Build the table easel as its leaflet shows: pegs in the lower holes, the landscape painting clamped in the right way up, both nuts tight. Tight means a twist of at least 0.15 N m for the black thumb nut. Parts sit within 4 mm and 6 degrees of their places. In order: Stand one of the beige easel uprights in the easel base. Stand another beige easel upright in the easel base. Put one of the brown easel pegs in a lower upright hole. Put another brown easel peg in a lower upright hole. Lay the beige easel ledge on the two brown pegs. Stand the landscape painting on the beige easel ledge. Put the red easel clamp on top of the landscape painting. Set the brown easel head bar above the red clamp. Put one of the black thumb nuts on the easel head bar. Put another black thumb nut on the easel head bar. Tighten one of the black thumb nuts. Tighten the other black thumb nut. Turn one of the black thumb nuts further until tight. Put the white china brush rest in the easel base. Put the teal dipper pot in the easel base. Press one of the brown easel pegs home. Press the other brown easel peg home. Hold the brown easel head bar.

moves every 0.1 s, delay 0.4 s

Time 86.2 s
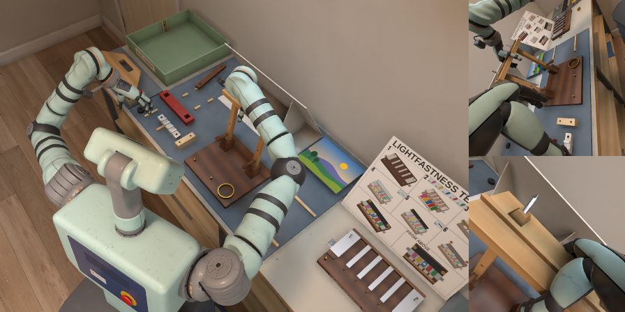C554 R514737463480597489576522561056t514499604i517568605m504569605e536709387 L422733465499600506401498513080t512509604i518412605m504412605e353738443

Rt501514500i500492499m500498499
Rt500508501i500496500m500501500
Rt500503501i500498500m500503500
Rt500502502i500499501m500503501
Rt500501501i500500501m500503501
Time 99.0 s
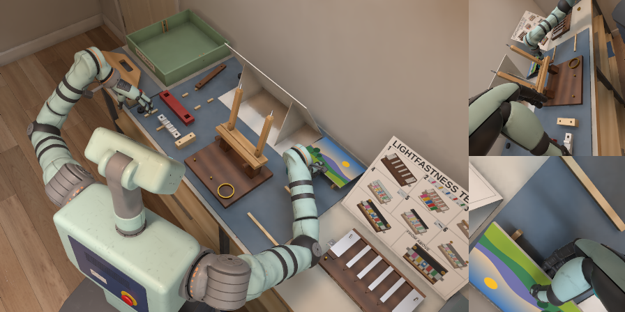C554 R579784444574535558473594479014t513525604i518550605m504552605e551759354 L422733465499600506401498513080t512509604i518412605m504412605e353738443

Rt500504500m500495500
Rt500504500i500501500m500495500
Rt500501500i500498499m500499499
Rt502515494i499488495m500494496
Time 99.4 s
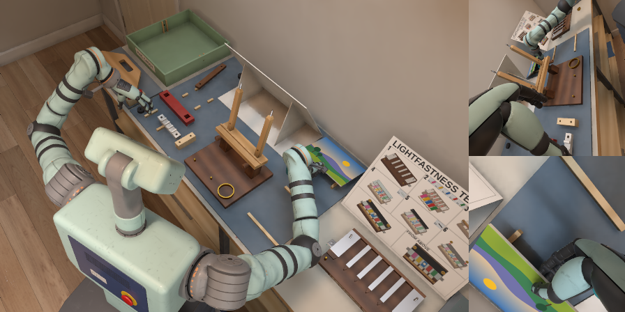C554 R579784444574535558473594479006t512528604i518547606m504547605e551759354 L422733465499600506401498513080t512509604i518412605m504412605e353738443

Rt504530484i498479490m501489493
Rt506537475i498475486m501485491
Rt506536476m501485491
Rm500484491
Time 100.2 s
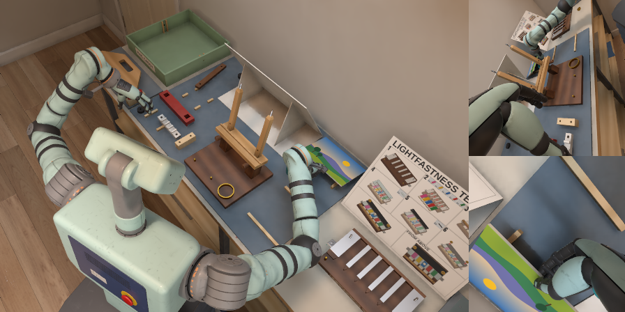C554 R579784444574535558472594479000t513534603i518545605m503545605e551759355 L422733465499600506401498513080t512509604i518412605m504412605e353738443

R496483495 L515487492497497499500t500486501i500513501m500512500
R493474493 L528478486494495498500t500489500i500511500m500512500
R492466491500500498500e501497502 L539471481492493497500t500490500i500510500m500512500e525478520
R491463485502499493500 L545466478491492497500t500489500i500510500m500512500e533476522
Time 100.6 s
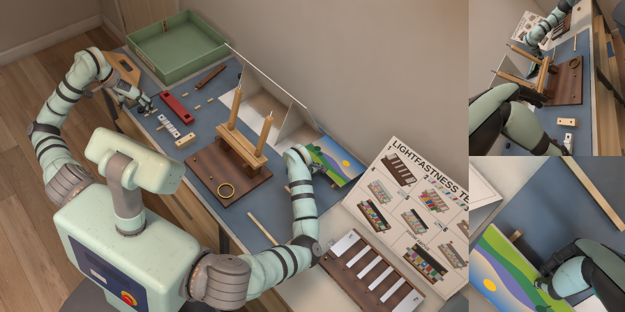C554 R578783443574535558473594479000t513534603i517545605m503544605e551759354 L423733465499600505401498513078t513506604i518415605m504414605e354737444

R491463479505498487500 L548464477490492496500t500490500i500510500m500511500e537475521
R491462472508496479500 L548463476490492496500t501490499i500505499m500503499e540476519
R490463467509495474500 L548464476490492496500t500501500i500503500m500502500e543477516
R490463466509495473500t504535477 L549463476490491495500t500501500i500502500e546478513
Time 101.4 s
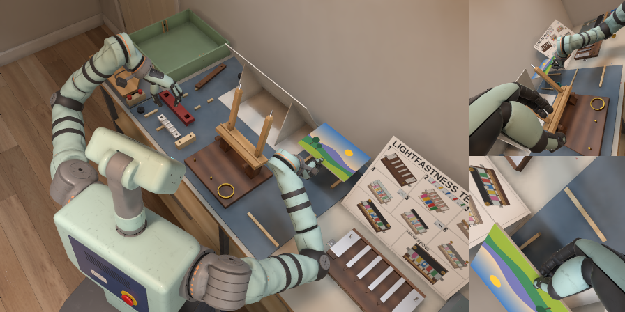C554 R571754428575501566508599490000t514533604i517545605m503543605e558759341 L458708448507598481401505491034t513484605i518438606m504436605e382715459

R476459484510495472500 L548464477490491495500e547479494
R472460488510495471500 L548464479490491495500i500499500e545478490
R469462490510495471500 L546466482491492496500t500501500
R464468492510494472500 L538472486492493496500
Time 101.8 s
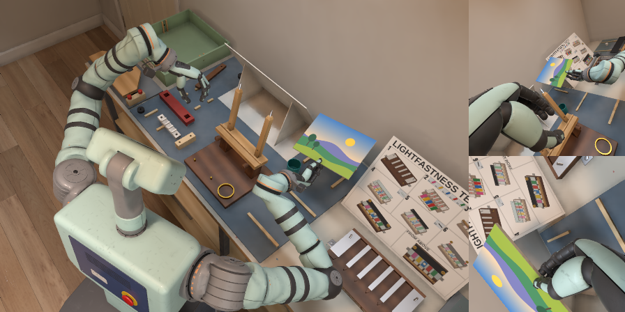C554 R563734415560457568552585507000t514533604i517545605m503543605e563754330 L483691437516593465404507475030t513481605i518440606m504438605e401703459

R459475492510494472500 L526479490494494497500
R454484492510495471500t503535477i498475484m502487492 L512488494
R450491492510494471500
R452496494509494474500e499489519
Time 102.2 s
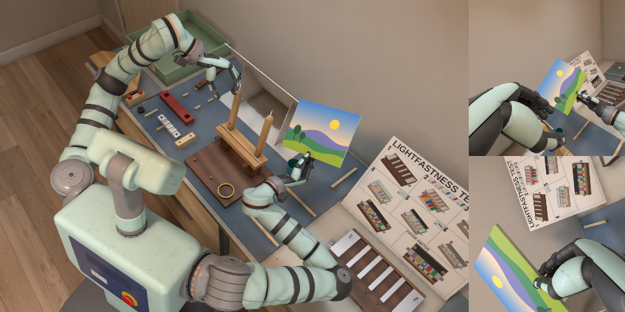C554 R549718411530429563581554523000t514533604i517545605m503543605e566747331 L503676429524586455408506462031t513483605i518439606m504438605e419692453

R459498495508495478500
R470498496506497484500
R482499497503498490500
R491499498502499495500
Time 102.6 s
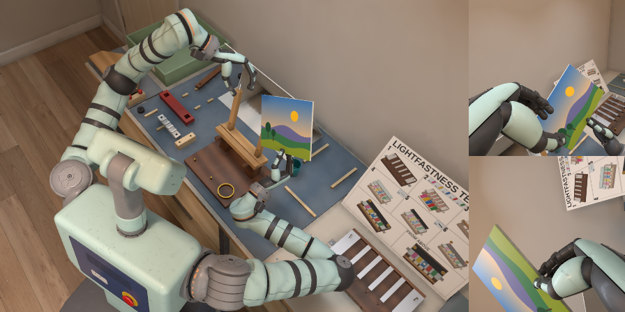C554 R530713407497416555593519533000t514533604i518544605m502543605e566743338 L506674428526585454409507460031t513483605i518439606m504438605e422690452

hold
hold
Rt502535477m502487492
hold
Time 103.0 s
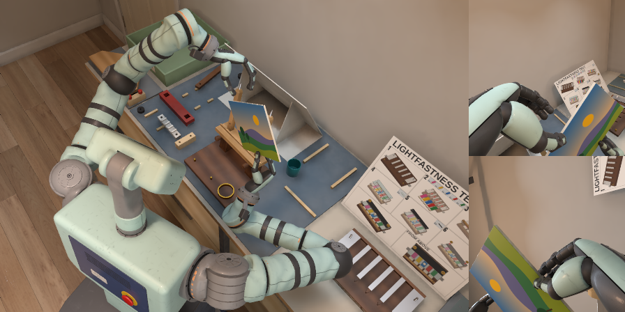C554 R519713406478415548593497537000t514533604i518544605m502543605e566742342 L506674428527585454409507460031t513483605i518439606m504438605e421690452

hold
R498498500
R498498501 L498498499
R498498501
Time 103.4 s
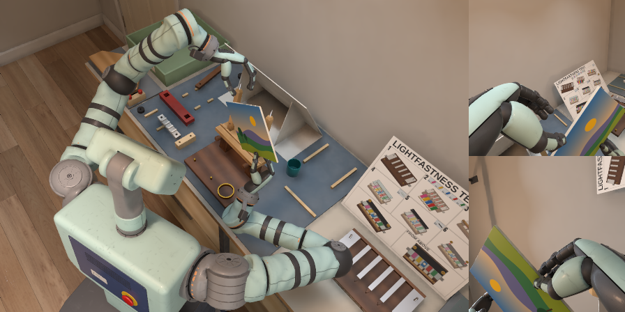C554 R519713406478415548593497537000t513533604i518544605m503543605e566741342 L506674428527585454409507460031t513483605i518439606m504438605e421690452

hold
hold
hold
L495504500497498498500
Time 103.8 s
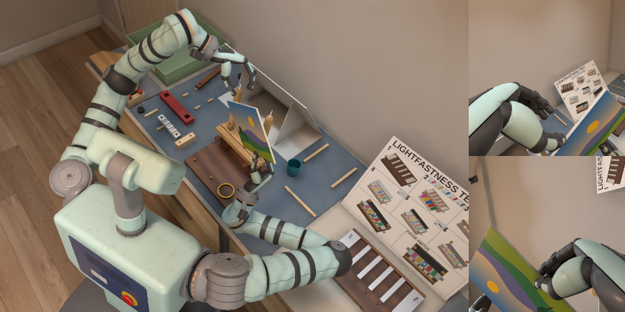C554 R518713407478415548593497537000t513533603i518544604m504543605e566742343 L506674428527585454409507460031t513483605i518439606m504438605e421690452

L492508501495495497500
L491509502495494498500
L492508501495495498500
L496507498
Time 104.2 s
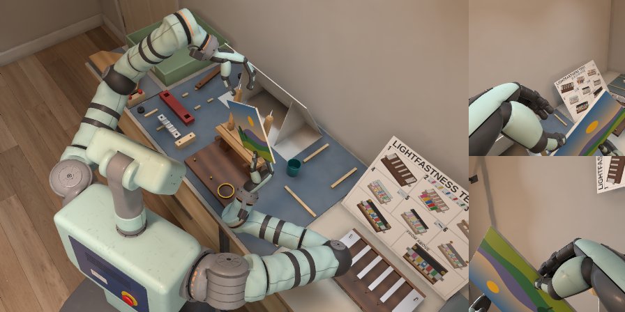C554 R518713406478415548593497537000t513533603i518544604m504543605e566742343 L505675428529583452410507457031t513483605i518439606m504438605e420691453

L500506496
L504508493
L505511491
L504510492
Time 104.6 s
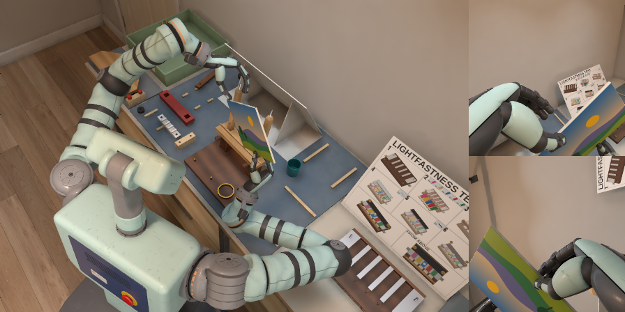C554 R518713407478415548593496537000t513533603i518544604m504543605e566742343 L503679428534579450413507452031t513483605i518439606m504438605e415696456

L502507493
L501503496
hold
L499499499
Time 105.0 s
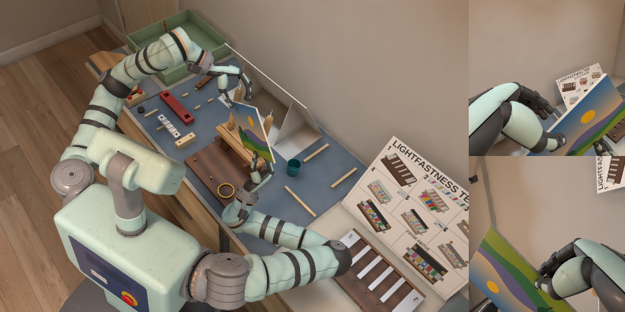C554 R518713407478415548593497537000t513533603i518544604m504543605e566742343 L505684425534579450413507452031t513483605i518439606m504438605e416698456

hold
Lt500497500i500504500m500503500
Lt500494500i500506500m500505500
Li500506500
Lt500495500i500506500m500505500
Lt500496500i500506500m500505500
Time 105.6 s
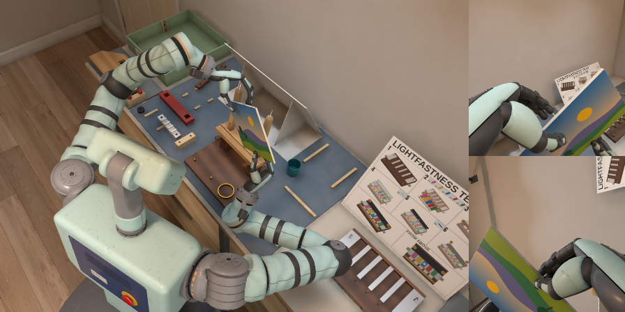C554 R518713407478415548593497537000t513533603i518544604m504543605e566742343 L506685425534579449413507452030t513483605i518439606m504439605e417699456

Lt500496500i500506500m500505500
Lt500495500i500506500m500505500
Lt500495500i500507500m500505500
Lt500495500i500507500m500505500
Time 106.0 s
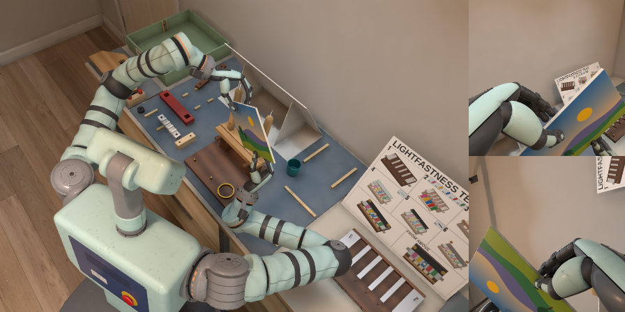C554 R518713407478415548593497537000t513533603i518544604m504543605e566742343 L506685425534579449413507452017t513476605i518447606m504445605e417699456

Lt500495500i500506499m500505500
Lt500495500i500503499m500505500
Lt500500499m500505500
Lt501490497i499508498m500502499
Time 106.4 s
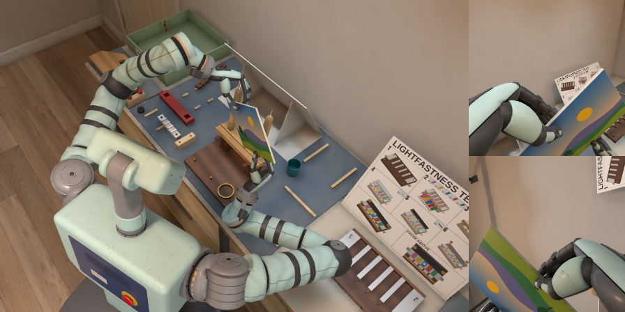C554 R518713407478415548593497537000t513533603i518544604m504544605e566742343 L506685425534579449413507452005t513471605i518454606m504451605e417699456

Lt503474488i498518492m500506496
Lt506461477i497526485m500511493
Lt506460473i497529482m501513492
hold
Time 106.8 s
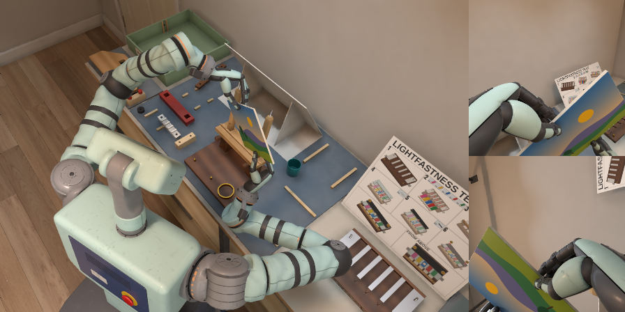C554 R518713407478415548593497537000t513533603i518544604m504544605e566742343 L506685425534579449413507452002t513471605i518456606m504455606e417699456

Lt507461474
Li497530481
Lm503513492
hold
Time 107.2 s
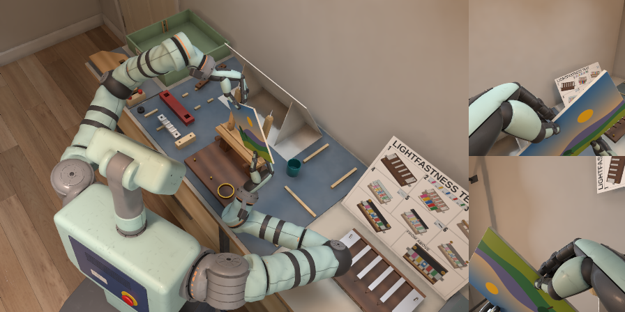C554 R518713407478415548593497537000t512533603i518544604m504544605e566742343 L506685425534579450413507452000t512467604i518457606m501456605e417699456

Rt501527486i498480489m500489494
R499499499t500510496i499493497m500496498
Rt500499500i500501500m499500500
R499499498t500499500m500501500
Rt500499500i500502500m500502500
Rt500499500i500502500m500502500
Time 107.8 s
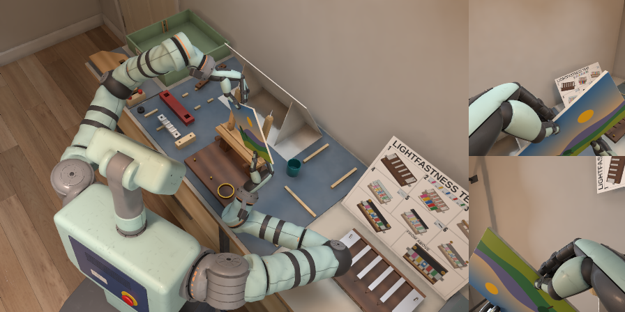C554 R518713407478415548593497537000t513532604i518544605m505544605e566742343 L506685425534579450413507452000t512468604i518457606m502456605e417699456

Rt500496499i500506500m500507499
Rt500489500i500512501m500512500
R499500499t500489500i500512500m500512500
R501505496i500508500
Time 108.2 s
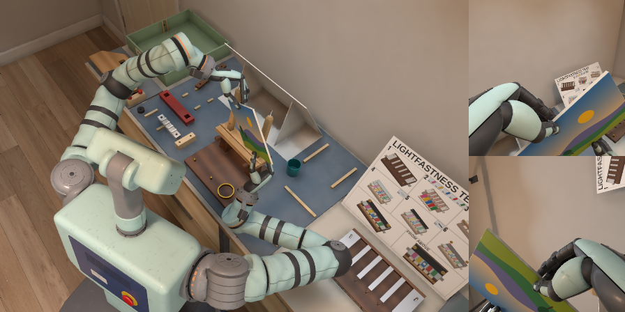C554 R518714406478415548593497537004t512530604i518547605m504546606e566742343 L506685425534579449413507452000t512468604i518457606m502456605e417699456

R503510492t500497500 L499501501500500501500
R508513489502499503500 L503512512504499506500
R515513487505498508500 L507525525508497511500e509502498
R526508486509497514500 L507535534510496515500e510504498
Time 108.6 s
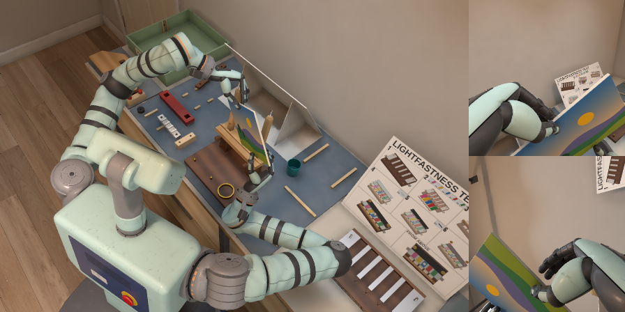C554 R518714406478415548593497537025t512520604i518558605m504558605e566742342 L506685425534579450413507452000t512468604i518457606m502456604e417699456

R534503486512496520500 L504541538512496518500
R537499486514496524500 L503544539513497518500
R538497485515496525500e497515480 L503543539513497518500
R538497485515496525500e497512481 L506543538513496518500
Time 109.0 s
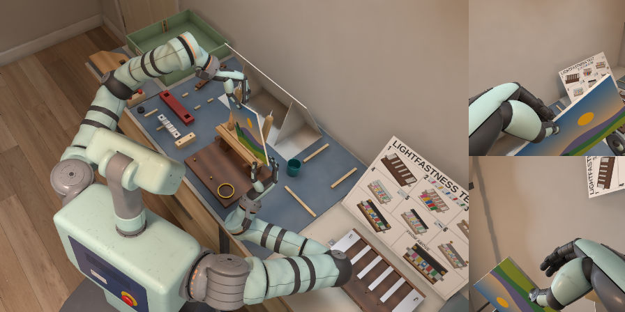C554 R524720401484411543592502539029t512518604i518560605m504560605e566747334 L508693433525586457413500450000t512468604i518457606m502456604e419700455

R539496485516496525500 L510542535513496518500
R539495485516496526500 L510533526510497514500
R539496484515495526500 L507522517507498509500
R538496484515495525500 L502510508504499504500
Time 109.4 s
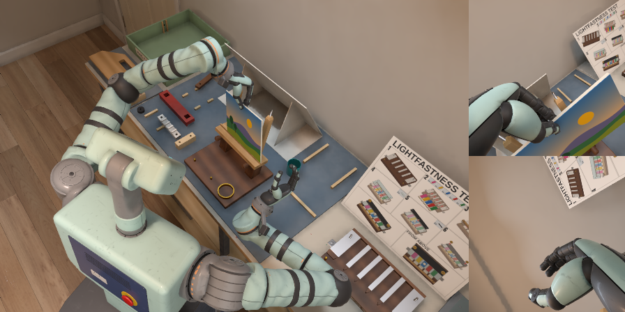C554 R542720394515404523584524548029t512518604i518560605m504560605e565753324 L509713451501597474418486445000t512468604i518457606m502456605e425702454

R537496484515496525500
R537496484515496526500e497502482 L498498500
R538496484516495526500 L498498500501500500500
R539496483516495525500
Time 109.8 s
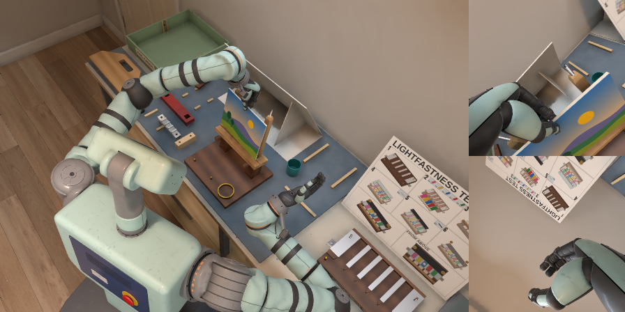C554 R564719386553415501565542563029t512518604i518560605m504560605e563756314 L513727462483598486423478439000t512468604i518457606m502456605e432704451

R539496482515496525500
R538496482515496525500
R539496482515495525500
R539496481515495526500
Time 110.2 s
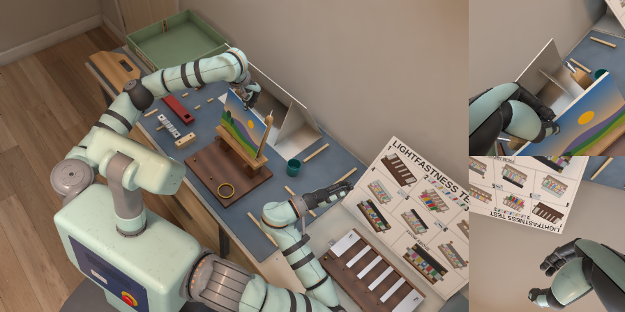C554 R580719379578438490546546576029t512518604i518560605m504560605e561756304 L513727462483598487423479439000t512468604i518457606m502456605e432704451

R539496481515495525500
R540496481516496525500
R539496481515496524500
R535495483514496521500
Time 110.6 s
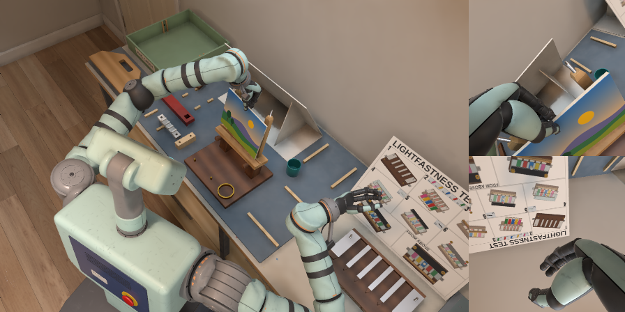C554 R601720370597480486521539590029t512518604i518560605m504560605e559755296 L513727462483598487423479439000t512468604i518457606m502456605e432704451

R529496485512497518500
R520496489508497513500
R511497493505498507500
R504498497502500503500
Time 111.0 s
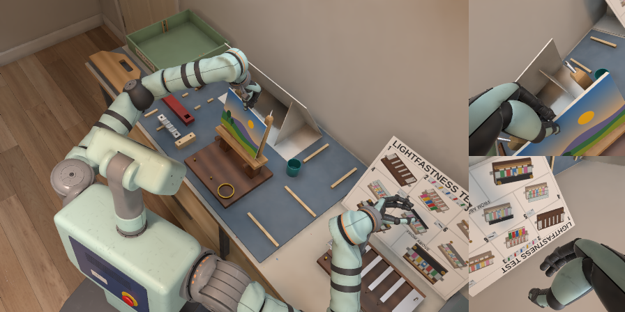C554 R617720363599515491505524597029t512518604i518560605m504560605e559752292 L513727462483598487423479439000t512468604i518457606m502456605e432704451

hold
hold
L499498499501499498500
L499498499501498496500
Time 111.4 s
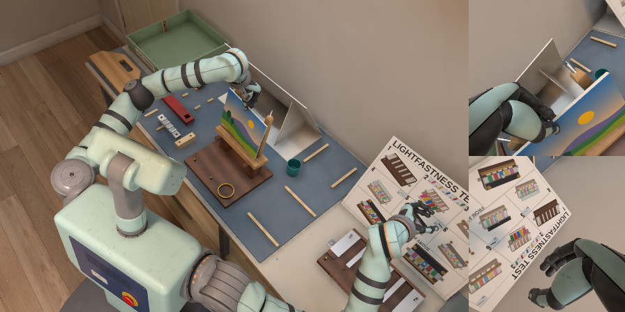C554 R625720359595532498498513599029t512518604i518560605m504560605e560750292 L513727462483598487423479439000t512468604i518457606m502456605e432704451

L499499500502497495500
L500501501503496494500
L501503502502497495500
L501504502
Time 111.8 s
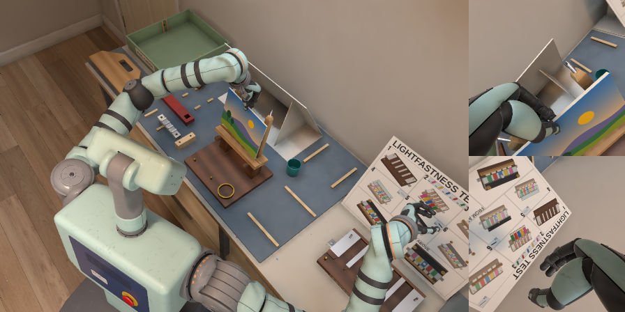C554 R625720359595532497499513599029t512518604i518560605m504560605e560750292 L513727462486598488424481438000t512468604i518457606m502456605e431704452

L500505500
L499506499
L498506499499500501500
L498505500499500502500
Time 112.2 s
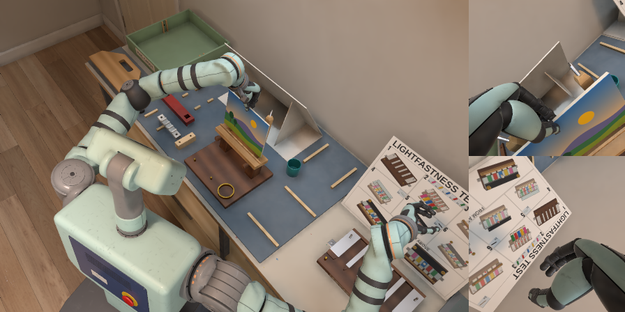C554 R625720359595532497499513599029t512518604i518560605m504560605e560750292 L514728463493599490425488434000t512468604i518457606m502456605e429706453

L499503500499500502500
L499501500498500502500
L499500500
hold
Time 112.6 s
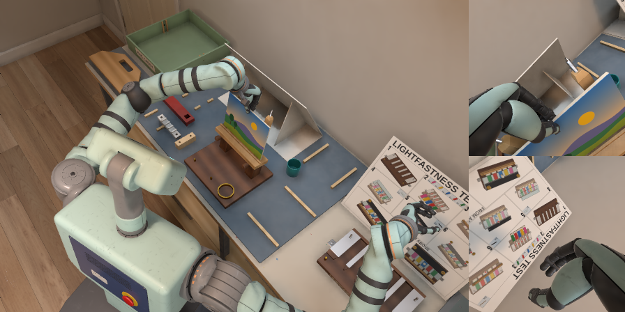C554 R625720359595532497499513599029t512518604i518560605m504560605e560750292 L514732463491599489426486435000t512468604i518457606m502456605e429708453

hold
L498498499t504469483i498524486m502510494
Lt501489496i499509496m501503498
L499498500t500501500i500499500m499500500
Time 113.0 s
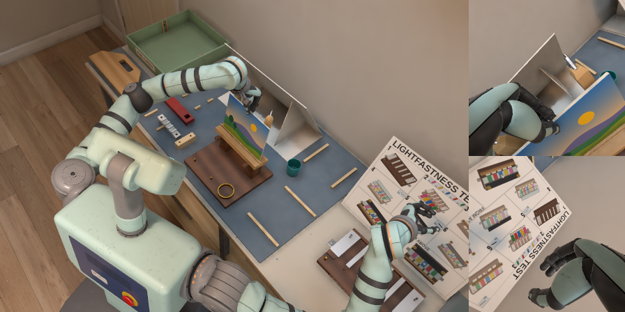C554 R625720359595532497499513599029t512518604i518560605m504560605e560750292 L515733463489599487426484435000t512468604i518457606m502456605e430708452

Lt500501500i500499500m497499500
Lt500501500i500498500m498498500
L498497499t500501500i500498500m499498500
L498492500t500504500i500493500m500494500
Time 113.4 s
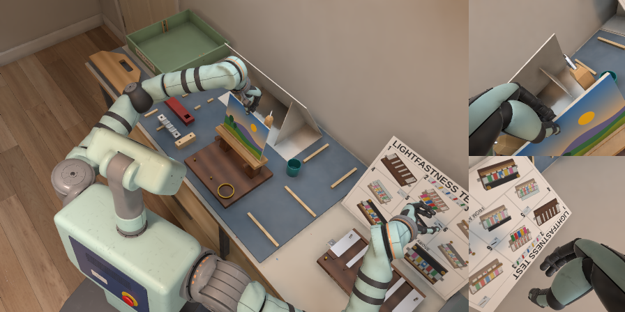C554 R625720359595532497499513599029t512518604i518560605m504560605e560750292 L515733463489599487426484435001t512469605i517456606m504455605e431708452

L498485501t501510499i500487499m500489500
L494477501t501514499i500484499m501485500
L485472500t500517500i500483500m501483501
L465472496501500499500t500518500i500483500m501482500
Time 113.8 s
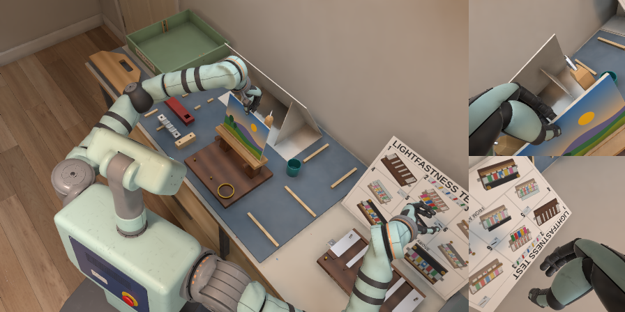C554 R625720359595532497499513599029t512518604i518560605m504560605e560750292 L515732463490599487426484435006t512471605i518453606m502452605e431707452

L447477492502501499500t500512500i500487500
L440485495502501499500i500493500
L443493502501501499500
L452505511500501499500e456512507
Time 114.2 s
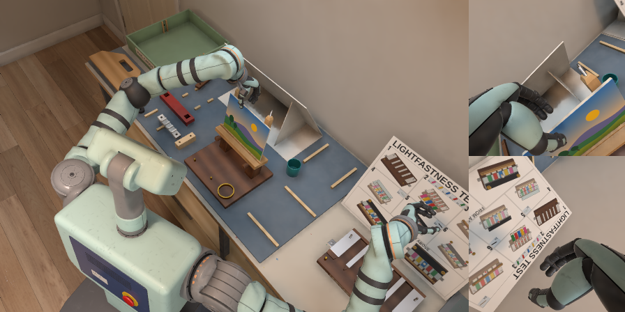C554 R626720359595532497499513599029t512518604i518560605m504560605e560750292 L508721463490599488426485435044t512489604i518433606m503432606e424701454

L460518521500501499500e461524506
L466530531501501500500
R499498500 L469538538501500500500
L471540540502500499500
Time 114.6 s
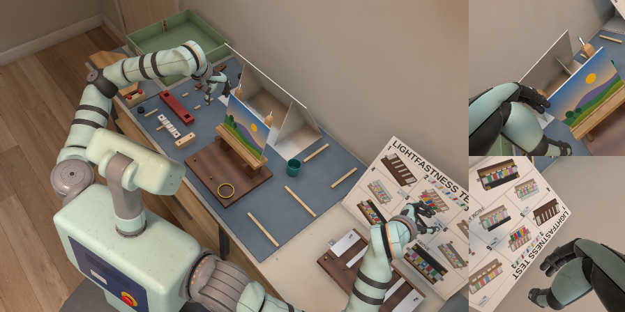C554 R625720359595532497499513599029t512518604i518560605m504560605e560750292 L482720465494599491424490436057t513496604i518426606m503425605e401702459

L472542540502501498500
L472542540502501498500
L472543540502500499500
L473543540502500499500
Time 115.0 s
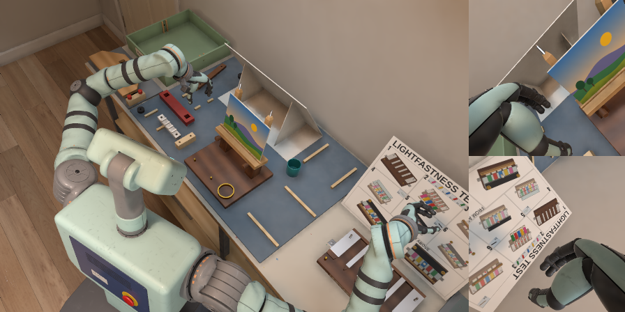C554 R625720359595532497499513599029t512518604i518560605m504560605e561750292 L469737482495600494423492436057t513496604i518426606m503425605e386715460

L473542540502501498500
L473542540503501498500
L474541539
L476538536502500499500
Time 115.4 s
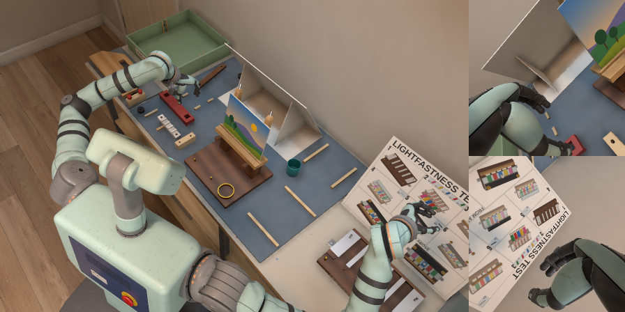C554 R625720359595532497499513599029t512518604i518560605m504560605e561750292 L458757500497600496422495437057t513496604i518426606m503425605e377728457

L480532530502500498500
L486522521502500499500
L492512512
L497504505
